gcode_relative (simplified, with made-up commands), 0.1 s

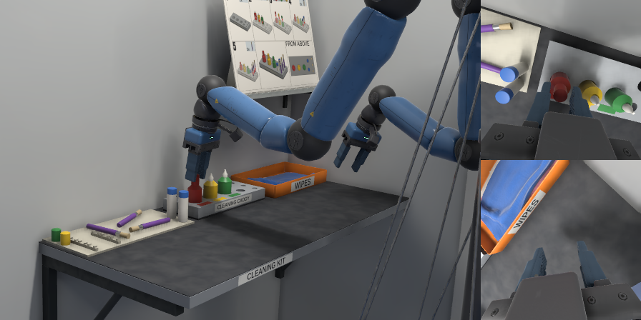R 428 -274 97, 42 0 -91, -52 -82 -24, 50. L 604 181 103, 17 2 -98, 14 -99 0, 32. Base. Camera -567 1476 517, 61 -77 -21, -78 -63 5

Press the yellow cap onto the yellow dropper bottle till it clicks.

T2 G91 G1 X-0.9 Y1.3 Z7.8 A0.0 B-0.3 C0.0 S31.9
